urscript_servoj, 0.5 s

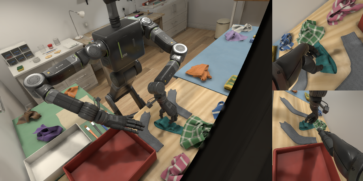R joints 40 90 -56 112 109 -41 -42, 371 -360 958, 4 4 -100, 64 77 5, 28, tips 56 104 74, 26 141 100, 4 153 102, -17 145 97, -40 123 85. L joints 70 -3 -94 76 48 -84 96, 440 -112 862, -24 -6 -97, -95 -21 24, 39, tips 15 -20 125, 21 -74 125, 4 -73 125, -13 -74 122, -28 -76 109. Torso joints 357. Base. Camera 843 -561 1619, -63 44 -64, 68 72 -17
servoj([0.6947, 1.5658, -0.9813, 1.9562, 1.9093, -0.7084, -0.7322]) # right
rq_move(180) # right
set_thumb([0.056, 0.104, 0.074]) # right
set_index([0.026, 0.141, 0.100]) # right
set_middle([0.004, 0.153, 0.102]) # right
set_ring([-0.017, 0.145, 0.097]) # right
set_little([-0.040, 0.123, 0.085]) # right
servoj([1.2201, -0.0489, -1.6407, 1.3271, 0.8324, -1.4664, 1.6829]) # left
rq_move(153) # left
set_thumb([0.015, -0.020, 0.125]) # left
set_index([0.021, -0.074, 0.125]) # left
set_middle([0.004, -0.073, 0.125]) # left
set_ring([-0.013, -0.074, 0.122]) # left
set_little([-0.028, -0.076, 0.109]) # left
set_torso([0.357])
set_base([0.000, 0.000, 0.0000])

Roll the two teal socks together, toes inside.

servoj([0.6953, 1.5658, -0.9807, 1.9568, 1.9083, -0.7092, -0.7307]) # right
set_thumb([0.057, 0.104, 0.074]) # right
set_index([0.026, 0.144, 0.096]) # right
servoj([1.1270, -0.0711, -1.6569, 1.4509, 0.4583, -1.6281, 1.8022]) # left
rq_move(108) # left
set_thumb([0.015, -0.011, 0.125]) # left
set_index([0.021, -0.082, 0.125]) # left
set_middle([0.004, -0.082, 0.125]) # left
set_ring([-0.013, -0.082, 0.121]) # left
set_little([-0.028, -0.084, 0.110]) # left
